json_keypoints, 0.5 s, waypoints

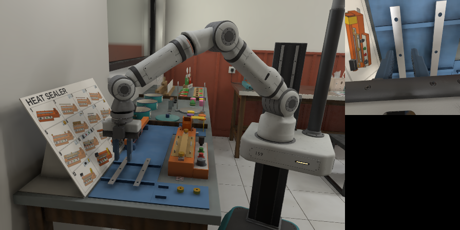R 575 -411 854, 0 0 -100, -35 94 0, 30. Base. Camera 1154 49 1201, -86 -43 -27, -45 89 3
{"arm": {"points": [575.4, -411.7, 973.6, 584.2, -434.8, 853.5, 566.5, -387.9, 853.7]}, "base": [0.0, 0.0, 0.000]}

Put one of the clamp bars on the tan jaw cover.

{"arm": {"points": [590.3, -411.4, 947.1, 599.7, -434.7, 827.1, 582.0, -387.9, 827.1]}}
